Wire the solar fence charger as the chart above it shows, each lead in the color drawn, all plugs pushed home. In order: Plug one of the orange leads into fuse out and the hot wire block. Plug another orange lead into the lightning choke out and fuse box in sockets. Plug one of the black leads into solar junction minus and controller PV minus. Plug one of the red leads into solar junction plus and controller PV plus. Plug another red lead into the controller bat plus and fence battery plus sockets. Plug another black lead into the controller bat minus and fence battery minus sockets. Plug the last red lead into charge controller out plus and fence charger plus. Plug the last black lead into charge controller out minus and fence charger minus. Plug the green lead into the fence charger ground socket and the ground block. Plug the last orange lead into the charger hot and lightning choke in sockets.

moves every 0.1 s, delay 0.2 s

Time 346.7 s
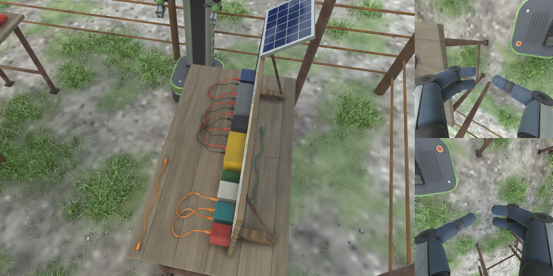C556 R419819721498593464479464409025t500479629i512520630m488520630e424752811 L512819702487593466519536591025t500522629i512480631m488479630e543752786

B500509501
B500515501
B501521501
B501526501
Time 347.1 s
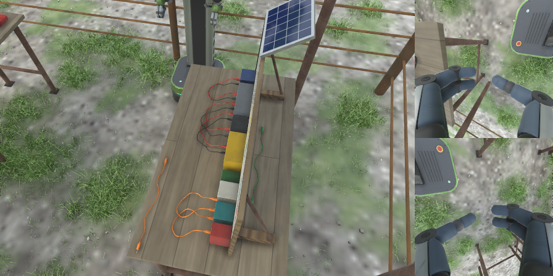C556 R422819721498593464479464409025t500479629i512520630m488520630e428752810 L515819701487593466519536592025t500522629i512480631m488479630e546752785

B501532502
B501537503
B501541503
B501545503
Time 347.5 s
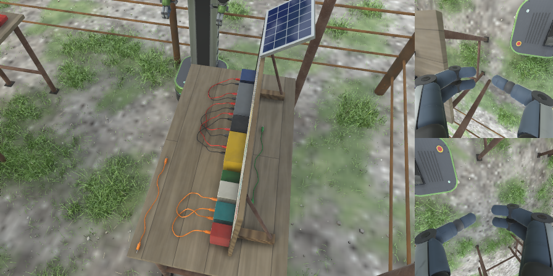C556 R436819717498593464480464409025t500479629i512520630m488520630e440752806 L529819698487593466518536592025t500522629i512480631m488479630e559752782

B501550503
B501554503
B501557503
B501560504
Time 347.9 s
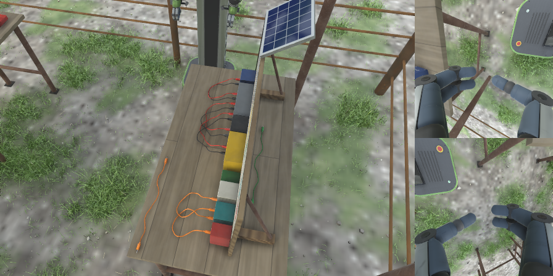C556 R453819713498593464481464409025t500479629i512520630m488520630e461752801 L547819694488593466517536592025t500522629i512480631m488479630e579752778

B502563504
B502566504
B502568504
B501569505
